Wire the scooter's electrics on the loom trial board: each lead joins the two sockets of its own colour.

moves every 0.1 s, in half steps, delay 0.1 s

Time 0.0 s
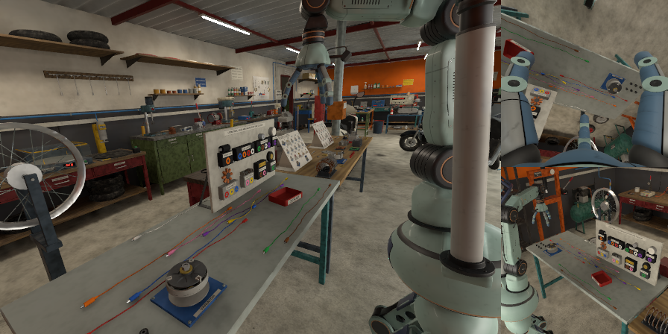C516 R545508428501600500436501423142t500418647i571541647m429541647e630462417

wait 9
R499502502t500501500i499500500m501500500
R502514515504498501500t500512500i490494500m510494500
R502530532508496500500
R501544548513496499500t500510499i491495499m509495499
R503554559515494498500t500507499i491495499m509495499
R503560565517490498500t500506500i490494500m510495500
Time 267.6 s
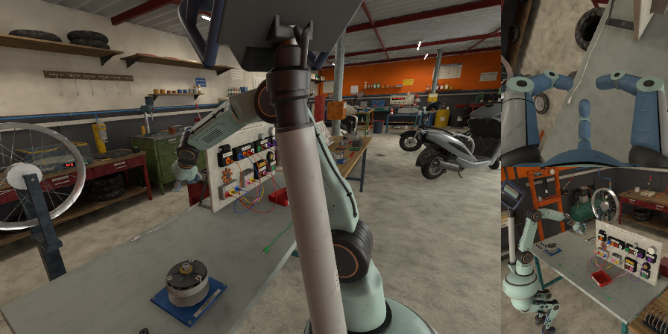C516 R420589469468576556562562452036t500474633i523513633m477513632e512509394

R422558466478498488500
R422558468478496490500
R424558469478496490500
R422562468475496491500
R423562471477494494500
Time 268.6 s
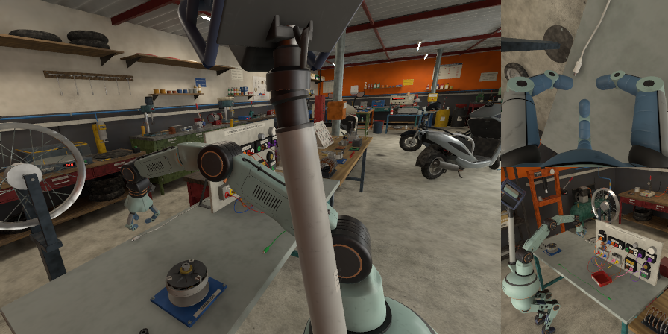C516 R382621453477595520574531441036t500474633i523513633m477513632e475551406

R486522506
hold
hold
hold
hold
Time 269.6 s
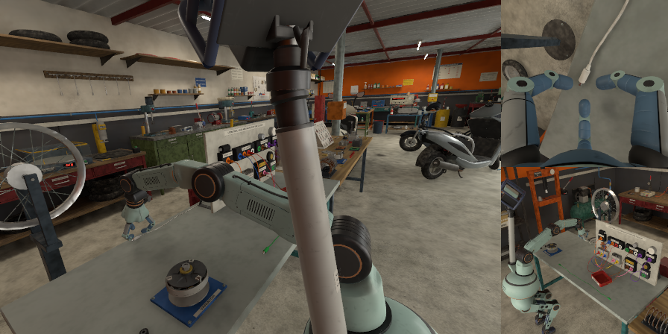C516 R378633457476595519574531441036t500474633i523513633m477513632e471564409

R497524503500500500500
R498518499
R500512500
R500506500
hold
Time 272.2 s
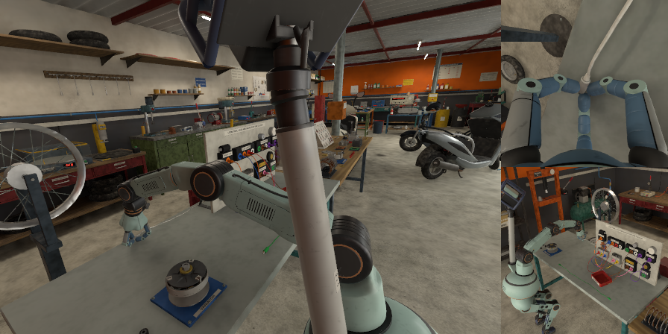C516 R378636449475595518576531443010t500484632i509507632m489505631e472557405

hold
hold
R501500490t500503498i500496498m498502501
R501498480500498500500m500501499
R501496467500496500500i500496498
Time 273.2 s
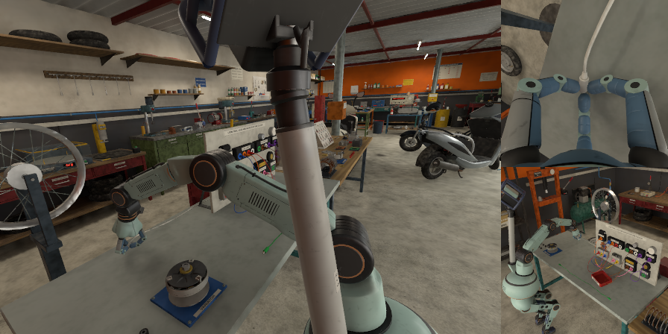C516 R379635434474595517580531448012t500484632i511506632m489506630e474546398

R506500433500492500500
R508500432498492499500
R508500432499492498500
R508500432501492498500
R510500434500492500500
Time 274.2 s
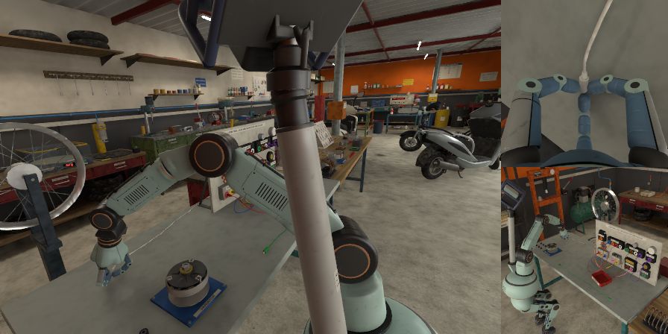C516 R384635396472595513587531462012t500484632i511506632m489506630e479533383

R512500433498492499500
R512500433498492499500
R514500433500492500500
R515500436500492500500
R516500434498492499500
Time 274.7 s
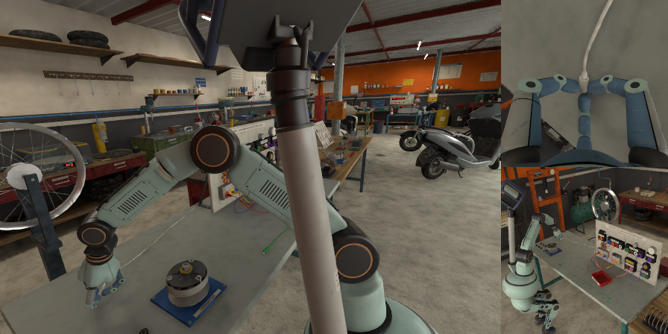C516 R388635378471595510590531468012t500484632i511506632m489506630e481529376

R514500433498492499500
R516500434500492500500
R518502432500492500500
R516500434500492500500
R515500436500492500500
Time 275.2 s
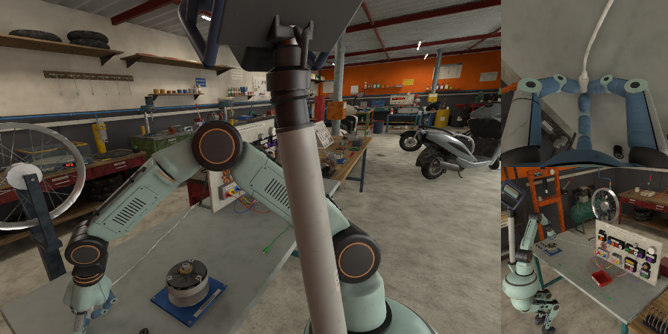C516 R393635360470595508592531475012t500484632i511506632m489506630e483526369

R516504440500492500500
R515508446498492499500
R512510456498494499500
R508508465500496500500
R507506473500496500500
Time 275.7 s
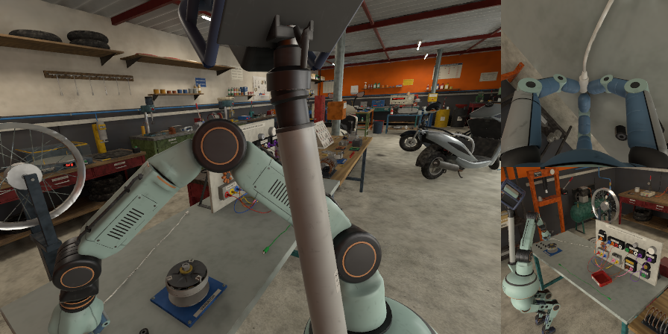C516 R397636345469595506593531481012t500484632i511506632m489506630e483526364

R505506481
R503504490
R501500496
hold
hold
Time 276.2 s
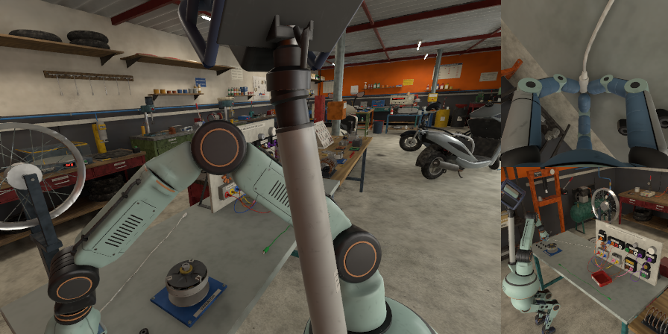C516 R397637341469595505593531482012t500484632i511506632m489506630e483526363

R499504502t500501499i499497498
R499506502t500501500i500499499
R500504500t500499500i501501500m499501500
Rt500497500i503502500m497502500
R500496500t500494500i505503500m495503500
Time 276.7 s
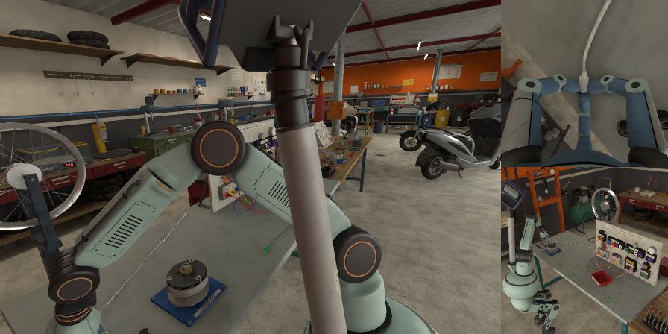C516 R397638341469595505593531482013t500484632i512507632m488506630e483527363

R500490500t500492500i509505500m491505501
R500480500m492505502
R500472500m495503502
R500464500
R500460500m499501501
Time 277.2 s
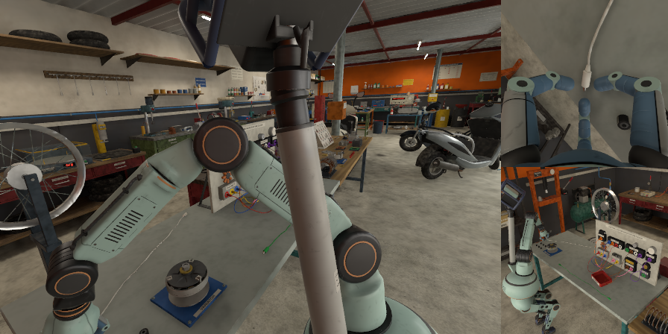C516 R397632341469595505593531482033t500475632i521512632m479512632e485524363

R500474500
R500490500
hold
hold
R502480507501502498500t500505500i496498500m504498500
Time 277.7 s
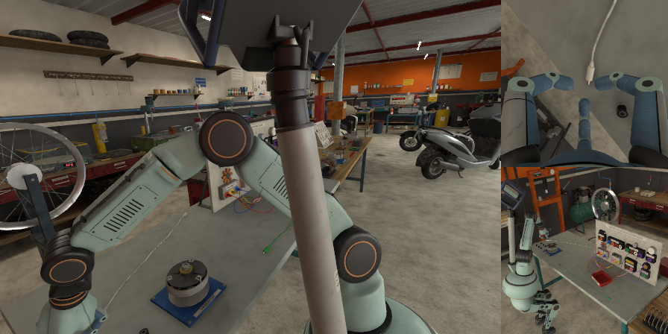C516 R397628341469595505593531482033t500475632i521512632m479512632e487523364

R505460520502506499500
R513458551502516499500t500505500m504498500
R520468578503524497500t500501499i497499499m503498499
R524476596505530495500t500506496i491495494m509494494
R525484600507532498500t500501499i497498499m503498499
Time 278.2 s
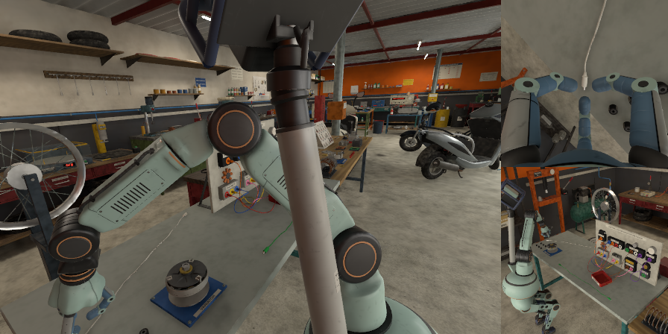C516 R401619358473595513590530468020t500482631i515509630m485509631e493517370

R526488602507532498500t500505498i493496496m507496496
R526490602507534498500t500498503i504502504m496503504
R524492602507534498500
R524492604506534500500m495503503
R526494602508534500500
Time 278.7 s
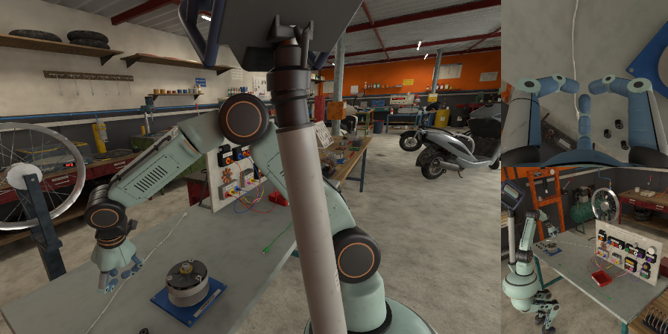C516 R408616383480595524578531445019t500482632i515509632m485509632e497515378

R525496604508536500500t500499500
R525496604508536502500
R526496602510536503500
R526496602510536503500
R524498604510536503500
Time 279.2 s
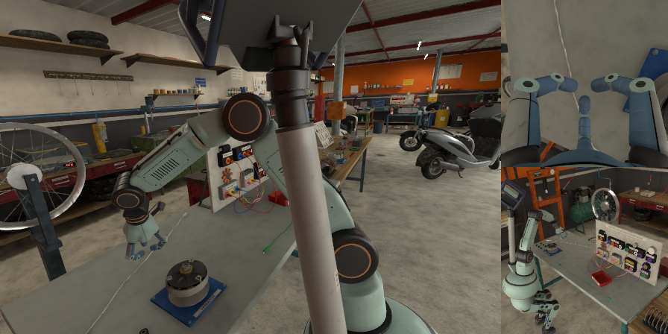C516 R415615412488592536555537425022t500481633i516509633m484510632e499515385

R522500603510536503500
R521500605512534503500
R521500605512534503500
R519500605511534505500
R515504604513534506500
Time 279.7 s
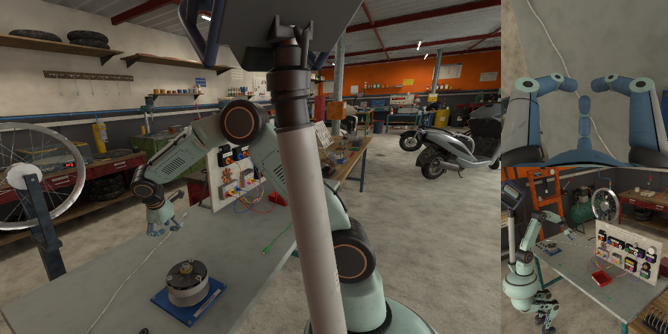C516 R421615442499589547526545415022t500481633i516509633m484510632e496519393

R513504603513532506500
R510508606513532506500
R508510608512530508500
R500514606512528508500
R491520601513526506500
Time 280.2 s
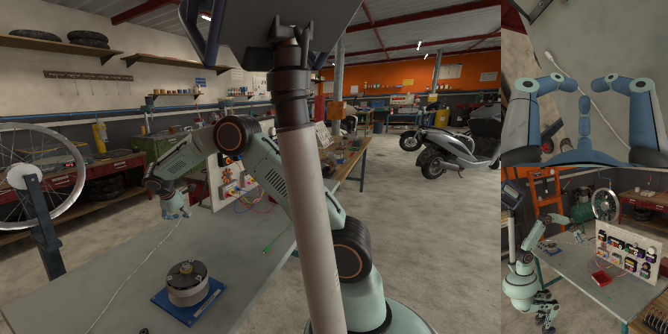C516 R424617471509583554497555416022t500481633i516509633m484510632e489530404

R477528591511518505500
R466534580509512506500
R464534556505506505500
R466528534503502503500
R477516515
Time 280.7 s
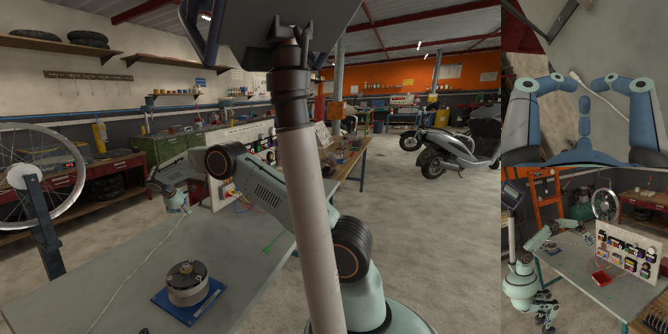C516 R417625492514580558483560422022t500481633i516509633m484510632e480551414

hold
hold
hold
hold
hold
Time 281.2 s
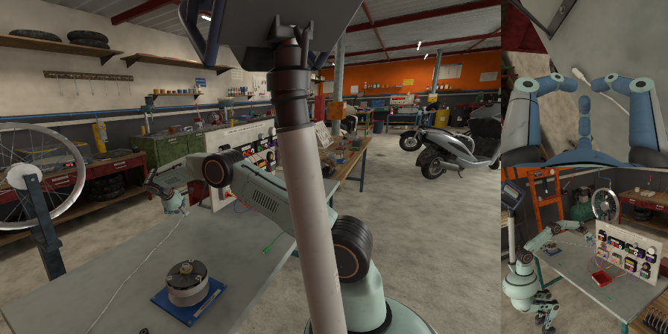C516 R415626493513580559483560422022t500481633i516509633m484510632e479552414

hold
R498500501
hold
hold
hold
R499508510
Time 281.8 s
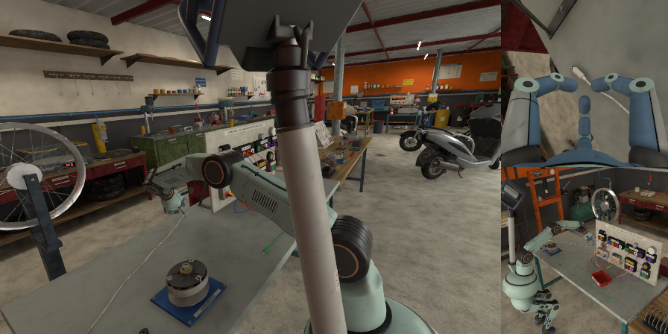C516 R415626494513580559483560422022t500481633i516509633m484510632e479552414

R496518522500498500500
R495524526
R495522526
R496522524
R498522524
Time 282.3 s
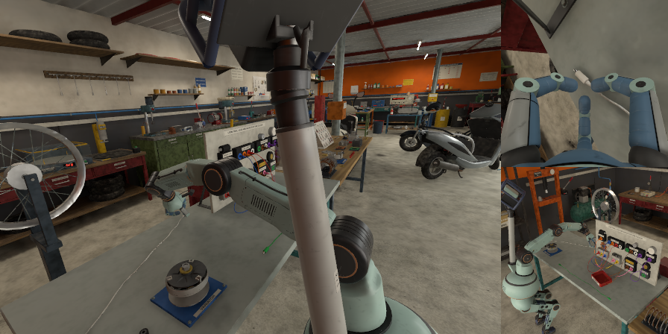C516 R414632500513580559484560422022t500481633i516509633m484510632e477561417

R498522516
R499522504
R500518500
R500514500
hold
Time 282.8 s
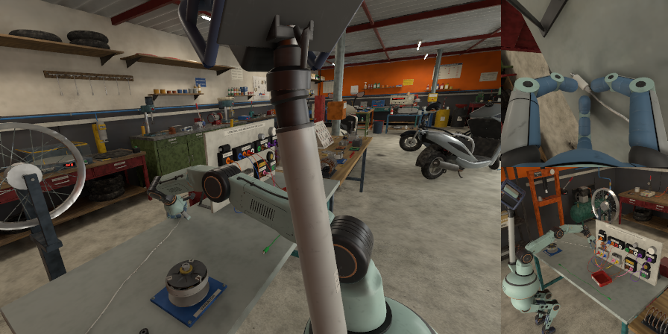C516 R413637502513580559484560422022t500481633i516509633m484510632e476566419

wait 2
R500502500t500505500i495498500m504498500
R500504500
R500504500499498502500t500505500i495498500m504497500
R498504499t500504500i495498500m504497500
R500506500t500504500i495498500m504498500
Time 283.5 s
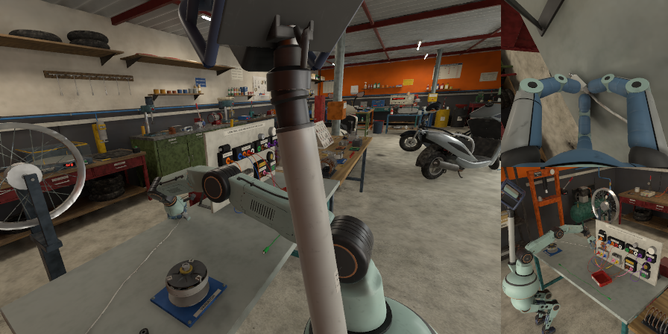C516 R413637502512580559484560422012t500486633i512506633m488507632e477565419

Rt500504500i495498500m504498500
Rt500499500i495498500m504498500
R500506500t500500499i499499499m501499499
Rt500504498i494497496m506497496
Rt500506497i494497495m506497495
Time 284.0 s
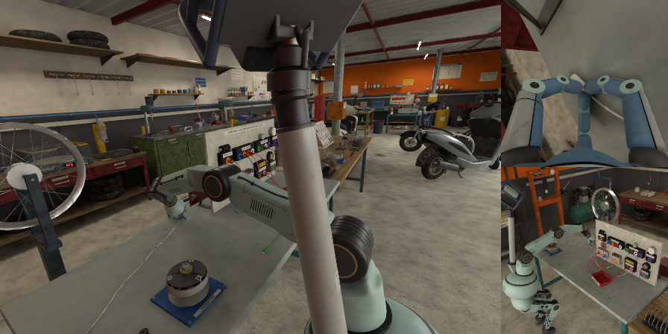C516 R413638502511580559484560422006t500488632i508504633m490505633e477565419

R499500502i493497495m507497495
R499496502t500505498i492496494m508496494
R502486501i491496493
R502476501t500503499i490496493m509496494
R500468500t500504498i490495492m510496493
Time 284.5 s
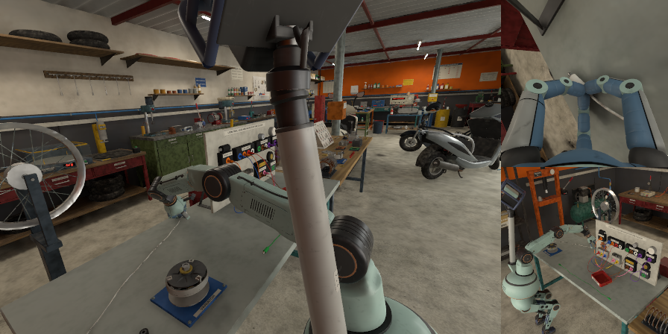C516 R413636502512580559484560422002t500493630i508503633m491504632e477563419

R500464500i489495492m511496493
R501476498t500505498i488495491m511495492
Rt500505497i487494490m512495491
hold
Rt500505497
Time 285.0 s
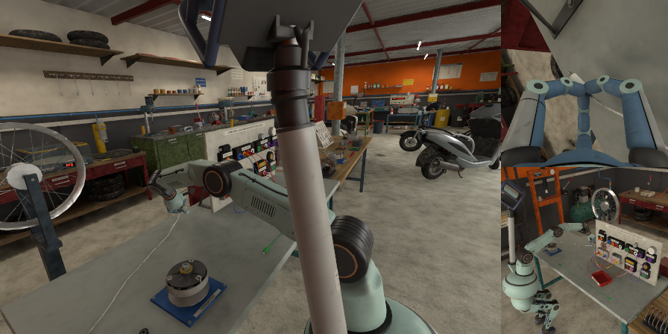C516 R413630502511580559484560422001t500493630i508503633m491504633e478561418

R502498499
R515488490501500498500
R532476480
R556466468499498498500
R575458462499498496500
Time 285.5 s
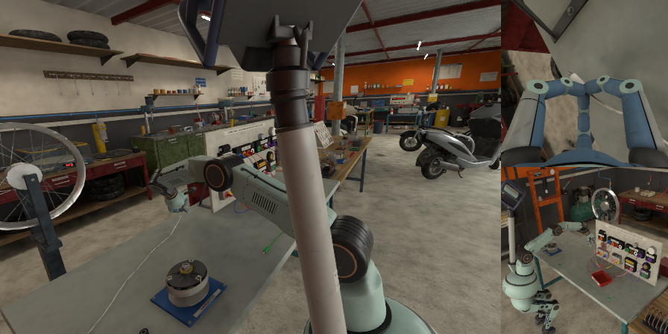C516 R420625498512580559485560422001t500493630i508503633m491504633e482548415

R585454461502496494500
R592456465502494494500
R597460470501492496500
R601462473502490494500
R602464476502490494500
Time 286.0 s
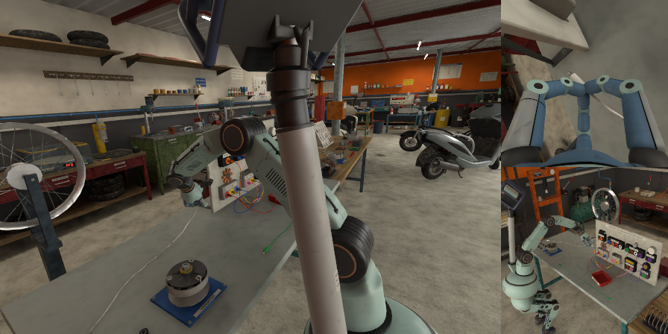C516 R443615490511578561492562422001t500493630i508503633m491504633e501521406

R601464480502490494500
R601466488504490495500
R602464492505490495500
R601464501507488498500
R601462509509486498500
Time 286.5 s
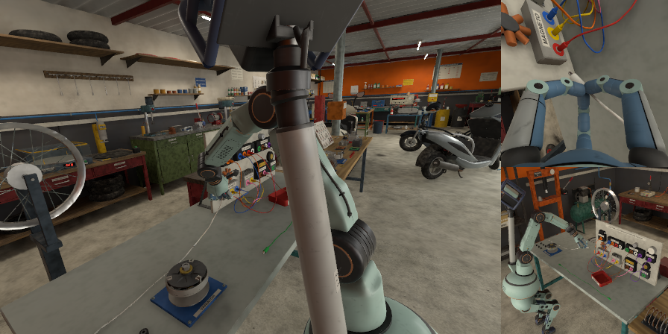C516 R471604486507575566503566425001t500493630i508503633m491504633e522506395

R599462519511486499500
R597462524511486499500
R597462533511484499500
R593462540513484497500
R589462547514484495500
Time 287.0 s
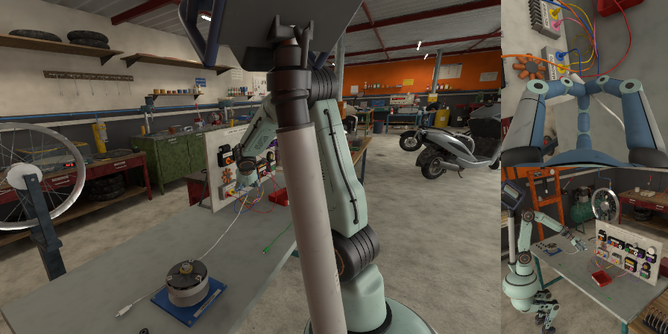C516 R498594493496568573514573433001t500493630i508503633m491504633e535500384

R583462552512484495500
R582462558510482494500
R581462561508480492500
R577460567507478489500
R570462571508476488500
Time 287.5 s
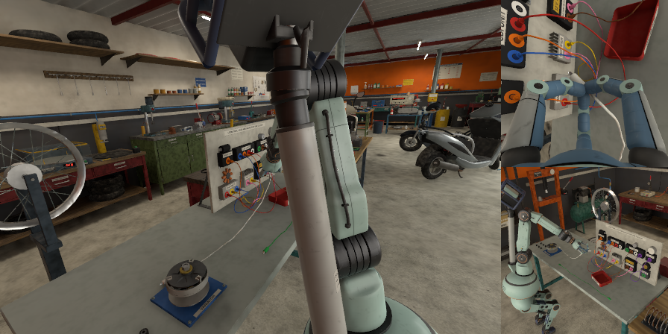C516 R520584509485562577529577443001t500493630i508503633m491504633e536500387

R561464579506472487500
R552468585502468486500
R533476586502466486500
R514482587502466486500
R492490589504466486500
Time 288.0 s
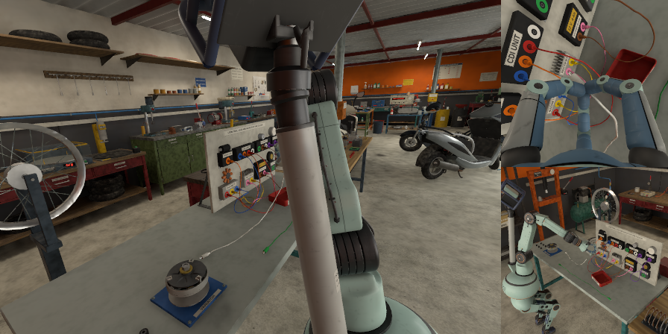C516 R533576531471563572553573458001t500493630i508503633m491504633e541506407

R473496590504466486500
R458500592505468489500
R448504592507470489500
R440506583506476491500
R435506571506482493500
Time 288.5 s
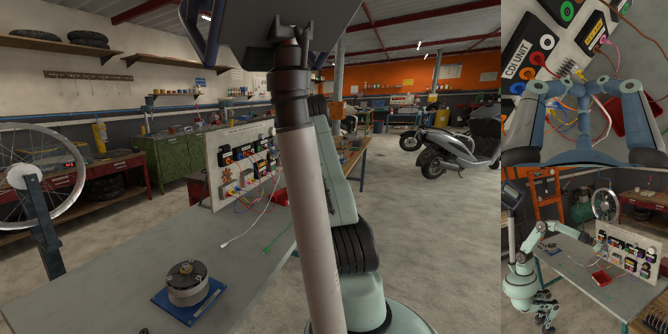C516 R523576556458566563572566479001t500493630i508503633m491504633e543523432

R440506554505490497500
R451506536
R472502517504500501500
hold
R498500499
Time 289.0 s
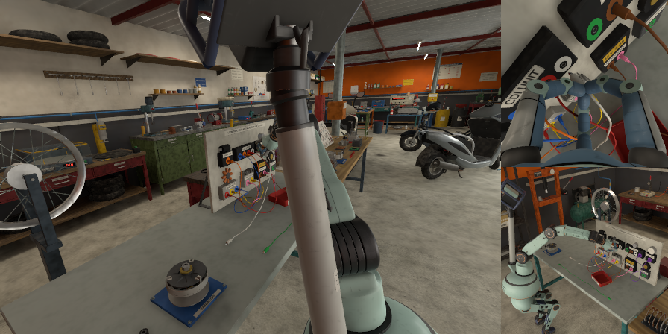C516 R512578566456565562575565485001t500493630i508503633m491504633e541531440

hold
hold
hold
R497500503
R492500506
R490502508
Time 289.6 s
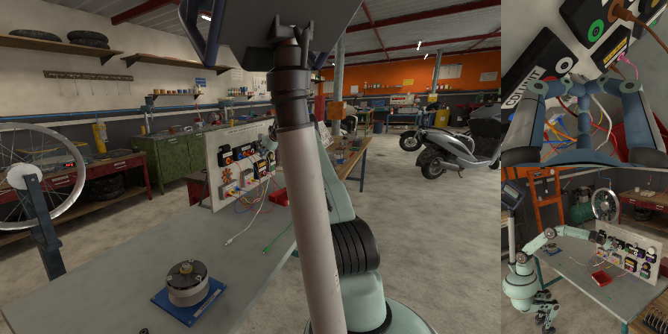C516 R511578567456565562574565485001t500493630i508503633m491504633e541532441

R490502506498502499500
R492500506
R492500506
R492500508
R490500508
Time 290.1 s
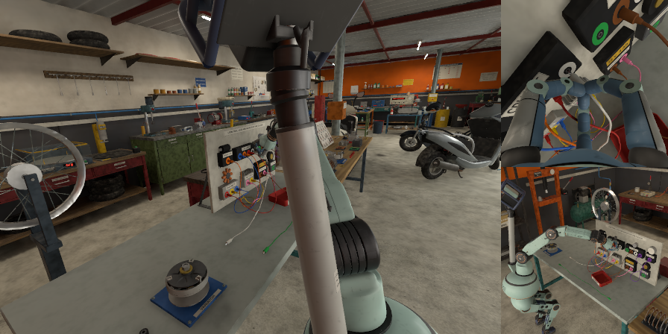C516 R508578568456566562575565484001t500493630i508503633m491504633e540535443

R490500506
R490500506
R488500507
R485500508
R483500508
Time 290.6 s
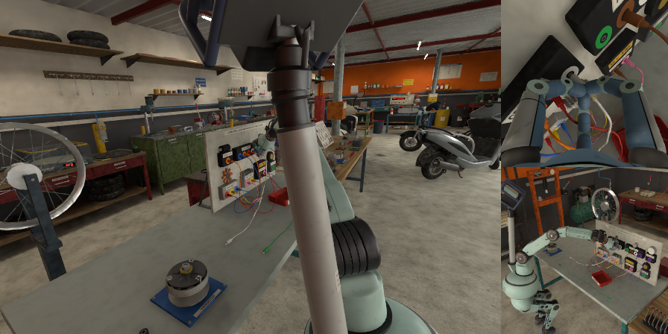C516 R507578570457566562575565484001t500494630i508504633m491505633e539537444

R481500509
R480502511
R480502511
R477504515
R473504515
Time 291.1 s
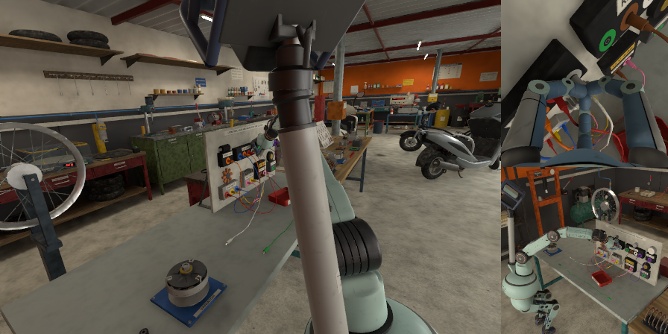C516 R506577570457566562575565484002t500495629i508506633m490507632e539539446

R471506517
R468506518
R495506505500500500500m513490493
R495508503i488489492
hold
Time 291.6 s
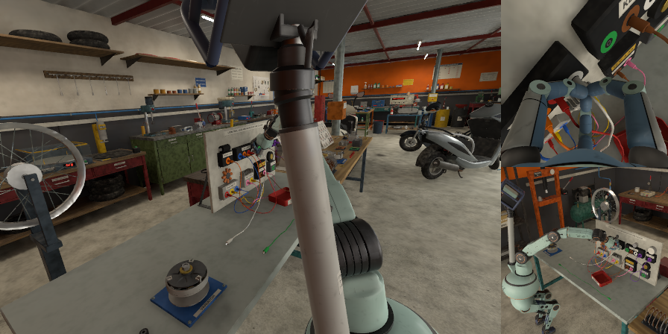C516 R506577570457566561575564484002t500496629i508506633m490507632e539538445

hold
R488504507
hold
R490504506
R498506499501498502500
R503506497
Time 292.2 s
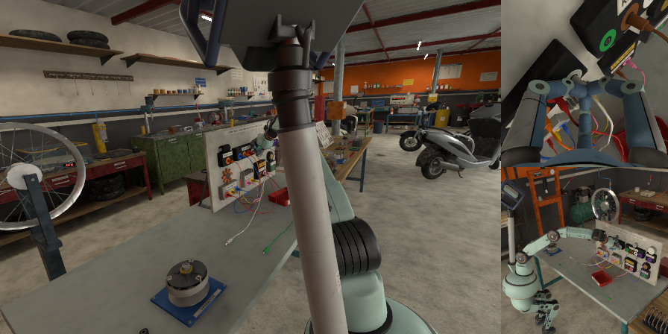C516 R506577570456565562574565484001t500494630i508505633m491505633e539537444

R503504497500500500500
hold
Rt500505497i487494490
hold
hold
R499500502
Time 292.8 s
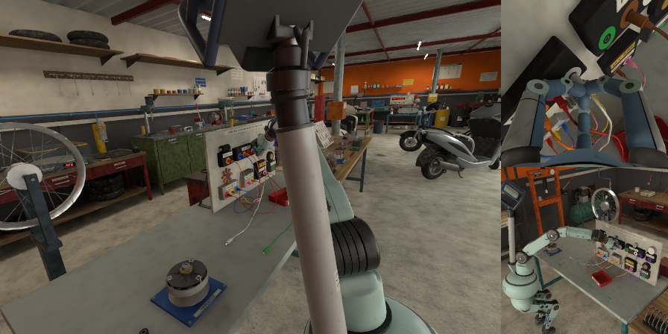C516 R506578570456565562574565484001t500493630i508503634m491504633e539536444

Rt500500499i494498494m506498494
R500500500t500492502i503503498m497503498
R503498497t500488503i508506499m493506500
R512490487t500488503i509507500m492506501
R519484476498498499500i506504501m494504501
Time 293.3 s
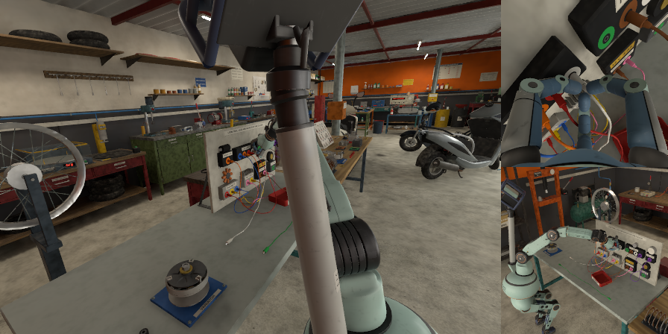C516 R507577569456565562574565484017t500483633i514508632m486508632e539535443

R522474458499496498500t500498500
R523472440498492493500
R511476420497484489500
R494486407494476486500
R480500405492472485500
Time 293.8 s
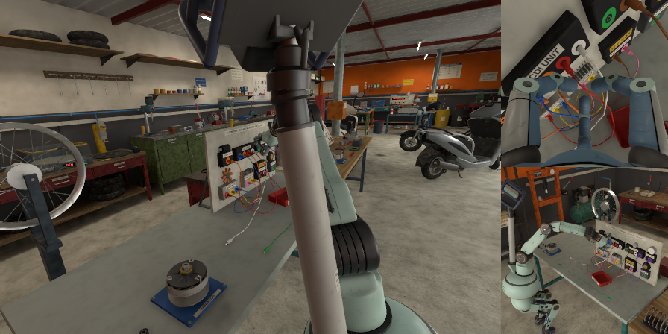C516 R510571548453571553581558494023t500481633i516509632m483510633e540520429

R471512407490470483500
R468524411488468482500
R470530413487468486500
R473534418489468489500
R471536417489466489500
